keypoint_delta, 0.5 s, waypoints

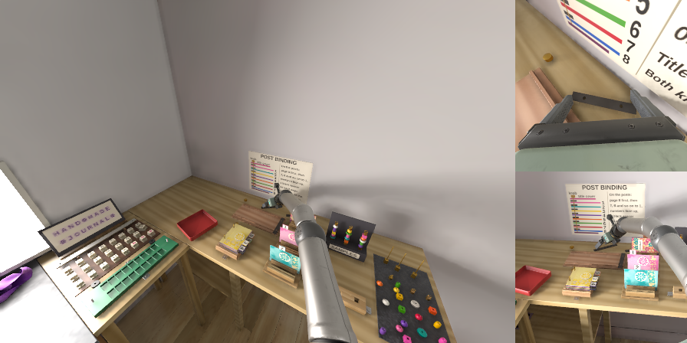R 93 704 907, -27 71 65, 93 0 38, 108. Base. Camera 736, 0 46 89, 100 0 0

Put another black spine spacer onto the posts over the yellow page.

R496517501503500505506501497 B500500500
